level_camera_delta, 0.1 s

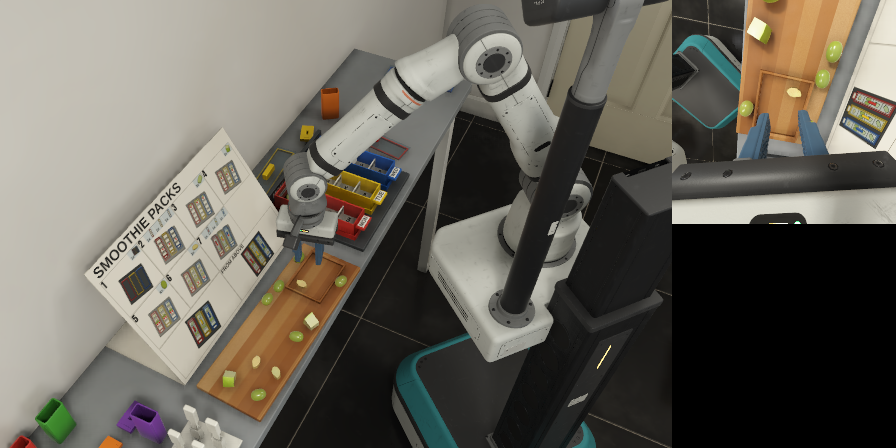R -56 1044 825, 0 100 0, -98 0 20, 31. Base. Camera 2003, 0 75 66, 100 0 0

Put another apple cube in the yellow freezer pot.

R501506468500462500500 B500500500
